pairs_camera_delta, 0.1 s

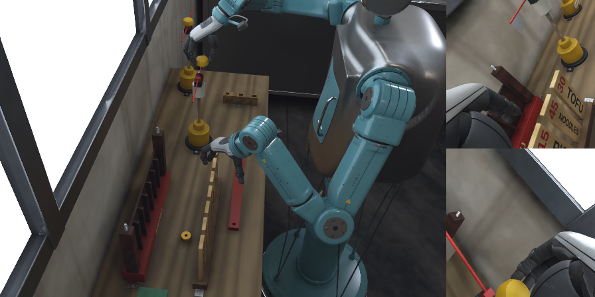R -67 -279 1360, -5 74 67, -98 8 -16, 34, tips 15 21 124, 21 69 126, 4 70 125. L 3 57 1177, -4 74 67, 76 46 -46, 96, tips 15 12 123, 21 -106 124, 4 -106 125. Base. Camera 1065, 4 -74 -68

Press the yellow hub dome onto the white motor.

R: position x=-10 y=+11 z=+8 rotation rx=+0.0 ry=-0.1 rz=+0.4 grip=-15 thumb thumb_x=+2 thumb_y=+27 thumb_z=-7 index index_x=-1 index_y=-18 index_z=-5 middle middle_x=+1 middle_y=-10 middle_z=-3 | L: position x=+0 y=+0 z=+0 | base forward=+0 left=+0 turn_left=+0.0
